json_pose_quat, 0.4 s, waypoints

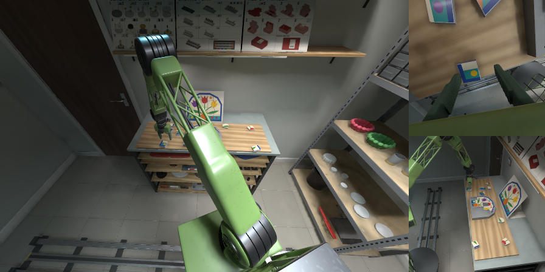R 840 194 959, 0 -1 -100, -49 -87 1, 71. Base. Camera 16 167 1740, 67 -24 -70, -34 -94 0
{"arm": {"position": [0.840, 0.194, 0.959], "rotation": [0.004, 0.967, -0.255, 0.000], "gripper": 0.071}, "base": [0.000, 0.000, 0.000]}

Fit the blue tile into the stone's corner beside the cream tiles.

{"arm": {"position": [0.841, 0.223, 0.927], "rotation": [0.002, 0.964, -0.267, 0.001]}}
